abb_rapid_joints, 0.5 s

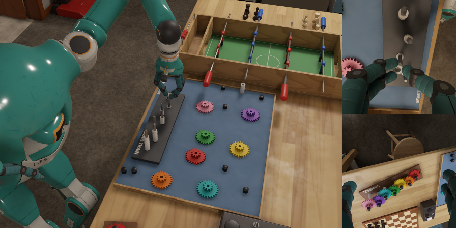R joints 124 110 -53 133 130 -91 -38, 333 -250 251, 16 23 -96, -17 96 20, 126, tips 0 -75 146, 12 74 147, -12 74 147. L joints 90 124 -60 136 -70 78 -126, 330 378 96, 0 1 -100, -96 -28 -1, 5, tips 0 13 146, 12 -9 147, -12 -10 147. Torso joints 363. Base. Camera 855 -462 952, -38 61 -70, 85 53 0
T_ROB_R: MoveAbsJ [124.4,110.3,-53.3,133.4,129.9,-91.1,-38.0], vmax, fine, tool0;
T_ROB_R: g_MoveTo 126.1;
T_ROB_R: Set_thumb [0.0,-74.9,145.6];
T_ROB_R: Set_index [11.5,73.6,146.7];
T_ROB_R: Set_middle [-11.5,73.6,146.7];
T_ROB_L: MoveAbsJ [90.4,123.9,-59.8,136.2,-70.2,78.0,-125.9], vmax, fine, tool0;
T_ROB_L: g_MoveTo 5.3;
T_ROB_L: Set_thumb [0.0,12.8,146.1];
T_ROB_L: Set_index [11.5,-9.2,146.8];
T_ROB_L: Set_middle [-11.5,-10.1,147.0];
Set_torso [363.0];
Set_base [0.0,0.0,0.0];

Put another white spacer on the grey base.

T_ROB_L: MoveAbsJ [89.9,124.1,-59.9,137.3,-71.0,77.5,-124.9], vmax, fine, tool0;
T_ROB_L: g_MoveTo 0.0;
T_ROB_L: Set_thumb [0.0,8.8,144.7];
T_ROB_L: Set_index [11.5,-6.5,145.7];
T_ROB_L: Set_middle [-11.5,-7.1,145.0];
Set_base [0.0,0.1,0.0];
